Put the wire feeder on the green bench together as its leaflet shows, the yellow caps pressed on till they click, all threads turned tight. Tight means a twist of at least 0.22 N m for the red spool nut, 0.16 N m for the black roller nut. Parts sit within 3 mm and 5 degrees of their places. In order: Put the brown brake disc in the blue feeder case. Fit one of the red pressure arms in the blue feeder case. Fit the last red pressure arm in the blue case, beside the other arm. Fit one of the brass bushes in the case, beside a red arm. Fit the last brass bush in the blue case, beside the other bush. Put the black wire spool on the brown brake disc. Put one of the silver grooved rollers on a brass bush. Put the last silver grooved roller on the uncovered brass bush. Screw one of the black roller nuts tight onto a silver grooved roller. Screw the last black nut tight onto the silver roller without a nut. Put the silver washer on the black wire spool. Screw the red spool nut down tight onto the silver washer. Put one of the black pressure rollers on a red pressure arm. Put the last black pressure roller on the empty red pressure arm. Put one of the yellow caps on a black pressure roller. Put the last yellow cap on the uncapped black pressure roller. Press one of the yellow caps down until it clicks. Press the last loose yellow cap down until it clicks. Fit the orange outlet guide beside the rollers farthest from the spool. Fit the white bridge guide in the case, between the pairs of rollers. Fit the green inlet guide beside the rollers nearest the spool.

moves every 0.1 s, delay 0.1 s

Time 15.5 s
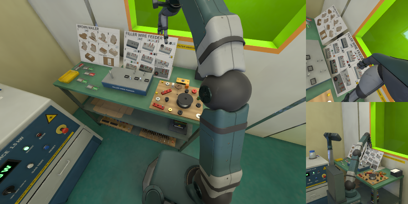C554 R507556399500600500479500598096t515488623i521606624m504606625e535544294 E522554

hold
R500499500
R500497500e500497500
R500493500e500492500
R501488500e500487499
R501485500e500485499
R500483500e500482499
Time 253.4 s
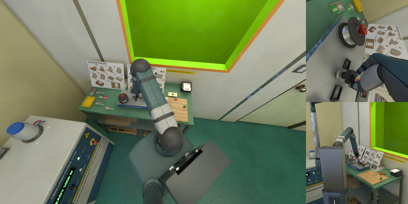C556 R454711421532590530416513552006t515533625i515564626m506544567e480580357 E465556

Rt500498500m500500501
Ri500498500m500500502
R500492500t499499500m500500502
R500478500m500500502
R507469499500501500500i500499499m500500502
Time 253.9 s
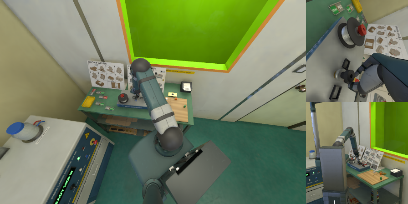C556 R454708421532590530416513552010t515529625i515565626m506544569e480577356 E465556

R520469498501504500500m500500502
R537481496501507501500m500500502
R550499495501510501500m500500502
R558512494502511501500m500500502
R561517494502512501500i500499500m500500502
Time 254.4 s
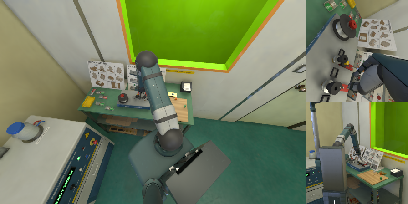C556 R473702419534590528423510563010t515529625i515565625m506543572e490569355 E465556

R562517494502513501500m500500502
R561516494502513501500
R558519494503513501500
R553523495502512501500
R539528496501508500500
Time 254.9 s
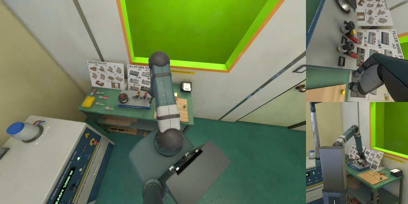C556 R499710415537590524437506577009t515529625i515564625m507543574e502573360 E465556

R521531499501504499500
R507525500
R502513500
R500503500500500500500
hold
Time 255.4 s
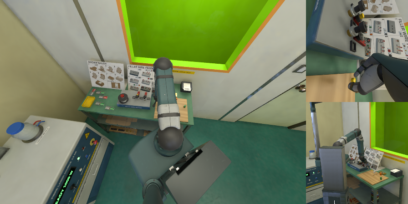C556 R507721414539589522441505581009t515529625i515564625m507543574e507584365 E465556

hold
hold
R503495507500501500500t500497500i500503500
R506491516
R509495526500502500500
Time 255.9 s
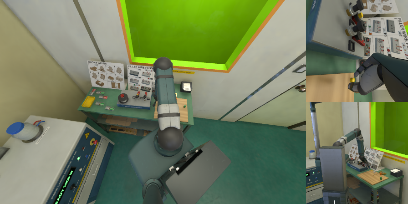C556 R508719417539589522442505581012t515527625i515566625m506543574e508583365 E465556

R510504530500502500500
R508515524500502500500
R505521514
R502523505
R500520501
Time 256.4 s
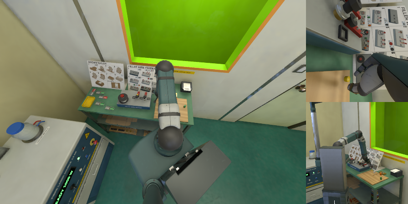C556 R511726427540589521444506583014t515526625i515567625m506543574e510592368 E465556

R500513500
hold
hold
R500501500t500507500i500497501
hold
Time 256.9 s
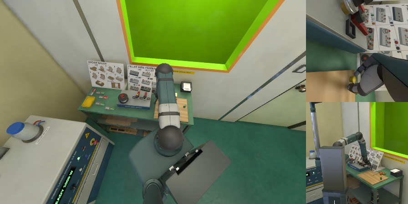C556 R511729427540589521444505583013t515526625i515567625m506543574e510595369 E465556

Ri500496500
Rt500506500i500493500
Rt500505500i501492500
Rt500505500
Rt500503499i501494498
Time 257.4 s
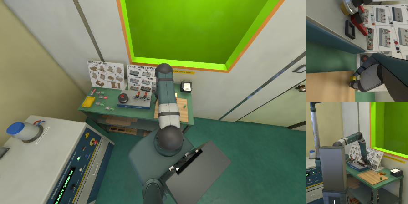C556 R511729428540589521444505583003t515535625i515563627m506543574e510595369 E465556

Rt501507497i502490496m500500498
R501500499m500500497
R501488499t501509497i502489497m500500497
R498475499t501508498i501492498m500500497
R484467496499496500500t500506499i500494499m500500497
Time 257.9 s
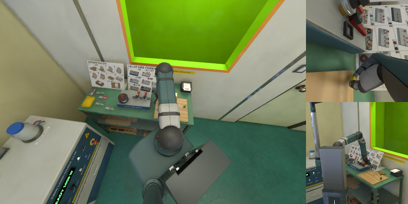C556 R511726427540589521444505583002t515535624i516560626m507544571e510593368 E465556

R468468493498492499500m500500497
R454471490498489498500
R446474487498486498500t501507498
R442476486497485498500
R442478486497486498500t501508498i501492498
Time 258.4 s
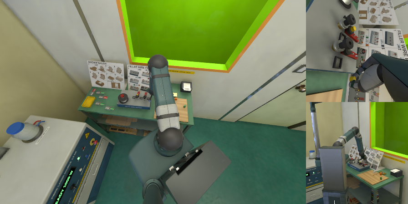C556 R488710422538589526429510570003t515535625i515561626m507544568e497576361 E465556

R452487489498488498500m500500499
R465497492498491499500i501491497m500501498
R481502496t501509497
R492502498t501507498i501493498
Rt501506498i501494498
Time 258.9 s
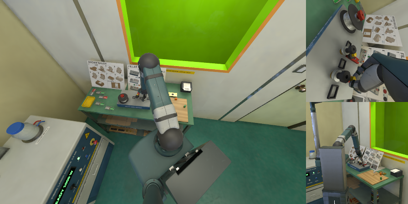C556 R474707419536589528421513560003t515534625i515560626m507545566e490574357 E465556

Rm500499501
hold
Ri501494499
R500502500500499500500
R500506500
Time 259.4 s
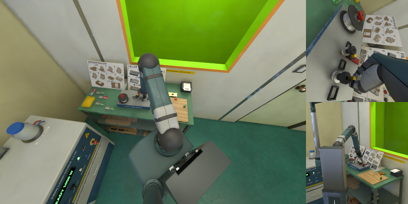C556 R473707419536589528421513560003t515534625i516561626m507544567e489574357 E465556

R500509500
R500510500500500500500
R500508499
hold
hold
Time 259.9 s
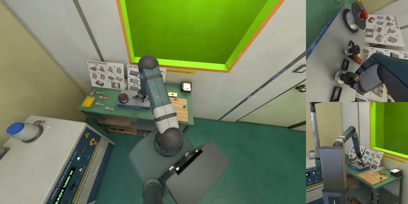C556 R473711419536589529421513559003t513534624i516561626m507544567e489577359 E465556

R500502500t504507499m500500501
Ri501493498
Rt502504499i500497499m499500500
Rt500501499i500501500m500500499
Rt500498499i500503500
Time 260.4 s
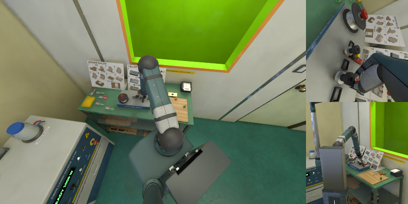C556 R473711419536589529421513559004t513533625i516560626m506544568e489577359 E465556

Rt501496500i500505500
Rt501495500i499506500m500500502
Rt503495500i499503499
Rt504497500
Rt504498500i500499499m500500502
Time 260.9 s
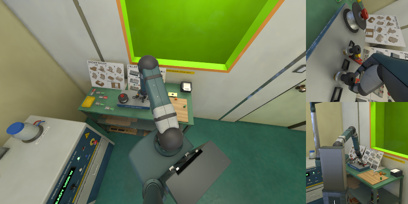C556 R473711419536589528421513559012t513527624i515565625m507544569e489577359 E465556

R501494500i500499500m500500502
R501484499t503499500m500500502
R501481499m500500502
R500489500t500502500m500500502
Rt499503500m499500502
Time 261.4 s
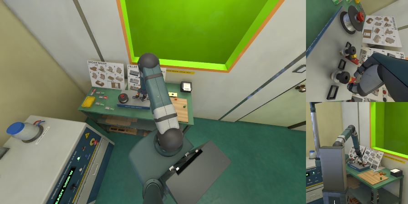C556 R473706419536589529421513559012t517526624i515565625m507544572e489573357 E465556

Rm499500502
Rt499501500
R501493500500502501500t499504500i500495500
R501481501499504503500m500500501
R501477502495513508500t500504500i501494500
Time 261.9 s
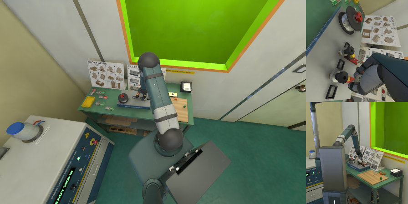C556 R473703419535590527422512562006t515531624i515561626m506543574e490570355 E465556

R502484504491526516500t500504500i501494500
R504492505488537522500t500504500i501495500
R505495506487541524500t500504500i501494500
R505500505488539522500t500504500i501494500
R504508504489537520500t500504500
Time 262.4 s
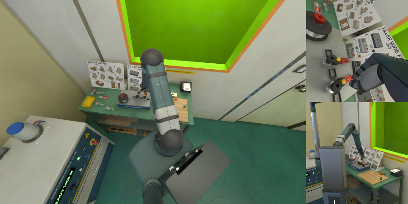C556 R474698420511599498461506592000t515536624i517554626m506543574e493567354 E465556

R503517502492527514500t500504500i500497499
R502524502496513507500t500504500
R501522500499504502500t500503500i500499500
R501513500t500504499i500499500m500500499
hold
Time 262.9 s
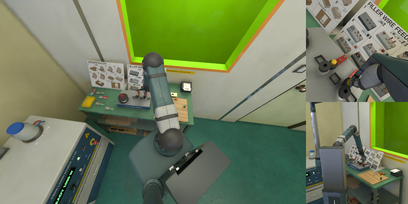C556 R474707420492599488490512599000t515539625i517551626m506543574e494574359 E465556

Rt500506498i500495498m500500498
Rm500500497
R500501500502500500500t500505499i500496499m500500497
R500505499503500501500t500503499i500501500m500500499
R500508499503500501500t500502499m500500501
